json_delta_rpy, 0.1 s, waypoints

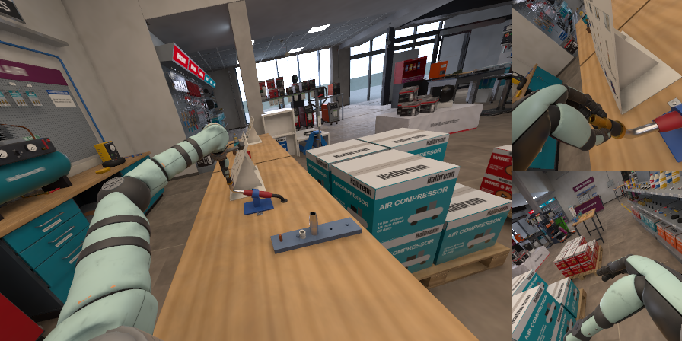R 384 -242 341, 73 58 -37, 57 -81 -14, 81, tips 13 -10 103, 18 89 104, 3 90 105. L 522 649 184, -1 0 -100, -40 -92 0, 10, tips 12 -30 104, 20 -55 105, 5 -50 105. Base. Head 47 12. Camera 201 70 439, 59 72 -37, 71 -68 -19

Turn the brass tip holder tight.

{"right": {"position": {"x": 0.5, "y": -0.3, "z": -0.2}, "rotation": {"roll": 0.1, "pitch": 0.0, "yaw": 0.0}}, "left": {"position": {"x": 1.2, "y": -0.8, "z": 0.0}, "rotation": {"roll": -0.3, "pitch": -0.5, "yaw": -48.0}, "grip": 0.00, "thumb": {"thumb_x": 2.7, "thumb_y": -8.7, "thumb_z": -2.5}, "index": {"index_x": -1.0, "index_y": 7.4, "index_z": -1.9}, "middle": {"middle_x": -0.1, "middle_y": 3.3, "middle_z": -1.2}}, "base": {"forward": -0.1, "left": 0.0, "turn_left": 0.0}, "head": {"pan": -0.3, "tilt": 0.0}}
